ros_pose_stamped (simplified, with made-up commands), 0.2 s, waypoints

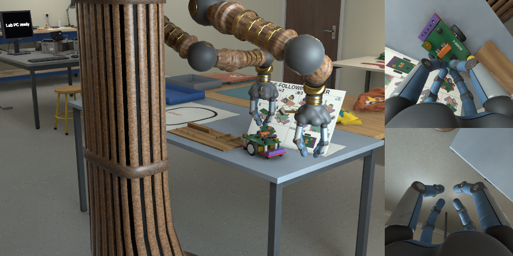R 391 -469 900, 0 0 -100, 99 -17 0, 38, tips 0 -29 179, 29 0 179, 0 29 179, -29 0 179. L 525 -107 916, -1 0 -100, -99 14 1, 13, tips 0 16 179, 16 0 178, 0 -17 179, -16 0 178. Base. Camera -1030 -1512 1467, 61 74 -27, 77 -64 -1
right_pose: {position: {x: 0.3907, y: -0.4689, z: 0.8998}, orientation: {x: -0.765, y: -0.644, z: -0.001, w: 0.001}}
right_gripper: {position: 0.0376}
right_thumb: {thumb_x: 0.0000, thumb_y: -0.0287, thumb_z: 0.1792}
right_index: {index_x: 0.0285, index_y: -0.0004, index_z: 0.1787}
right_middle: {middle_x: 0.0003, middle_y: 0.0285, middle_z: 0.1790}
right_ring: {ring_x: -0.0287, ring_y: 0.0000, ring_z: 0.1788}
left_pose: {position: {x: 0.5249, y: -0.1074, z: 0.9161}, orientation: {x: 0.657, y: -0.754, z: -0.003, w: 0.001}}
left_gripper: {position: 0.0130}
left_thumb: {thumb_x: 0.0000, thumb_y: 0.0160, thumb_z: 0.1793}
left_index: {index_x: 0.0156, index_y: -0.0004, index_z: 0.1784}
left_middle: {middle_x: 0.0004, middle_y: -0.0166, middle_z: 0.1794}
left_ring: {ring_x: -0.0157, ring_y: 0.0000, ring_z: 0.1785}
base: {forward: 0.0000, left: 0.0000, turn_left: 0.000}

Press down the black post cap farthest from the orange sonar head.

right_pose: {position: {x: 0.3908, y: -0.4689, z: 0.8995}, orientation: {x: -0.765, y: -0.644, z: -0.001, w: 0.001}}
right_gripper: {position: 0.0378}
right_thumb: {thumb_x: 0.0000, thumb_y: -0.0286, thumb_z: 0.1784}
right_index: {index_x: 0.0289, index_y: -0.0003, index_z: 0.1788}
right_middle: {middle_x: 0.0003, middle_y: 0.0284, middle_z: 0.1791}
right_ring: {ring_x: -0.0288, ring_y: 0.0000, ring_z: 0.1788}
left_pose: {position: {x: 0.5461, y: -0.0857, z: 0.9115}, orientation: {x: 0.657, y: -0.754, z: -0.002, w: 0.000}}
left_gripper: {position: 0.0127}
left_thumb: {thumb_x: 0.0000, thumb_y: 0.0162, thumb_z: 0.1791}
left_index: {index_x: 0.0159, index_y: -0.0004, index_z: 0.1785}
left_middle: {middle_x: 0.0003, middle_y: -0.0162, middle_z: 0.1792}
left_ring: {ring_x: -0.0158, ring_y: 0.0000, ring_z: 0.1783}
